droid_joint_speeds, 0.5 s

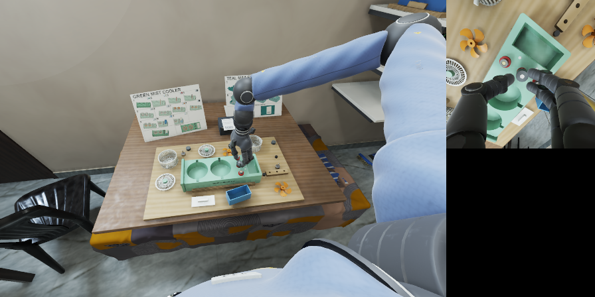R joints 104 48 -120 122 -68 -3 -39, 623 -268 940, 0 0 -100, -94 -35 0, 24, tips 0 -24 177, 15 22 178, -15 23 178. Torso joints 778. Base. Head -18 47. Camera 133 -31 1594, 65 -20 -73, -30 -95 0

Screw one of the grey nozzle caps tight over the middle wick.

[0.07, -0.03, -0.10, 0.02, 0.07, 0.01, -1.76, 0.85, 0.000, 0.000, 0.000, 0.000, 0.000, 0.000, 0.000, 0.000, 0.000, 0.000, 0.000, 0.000, 0.000, 0.00, 0.00]
